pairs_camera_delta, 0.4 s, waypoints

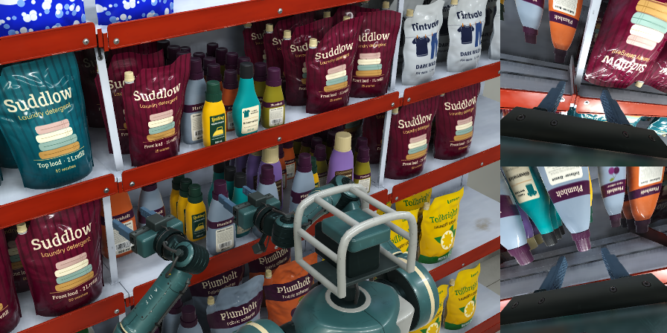R -39 73 1718, -59 -38 71, -81 27 -52, 64. L -270 119 1533, -70 -34 62, -71 33 -62, 66. Base. Camera 2121, 0 -88 -47

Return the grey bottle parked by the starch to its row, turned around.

R: position x=-40 y=-26 z=+49 rotation rx=+0.4 ry=-0.5 rz=+0.0 | L: position x=+0 y=+0 z=+0
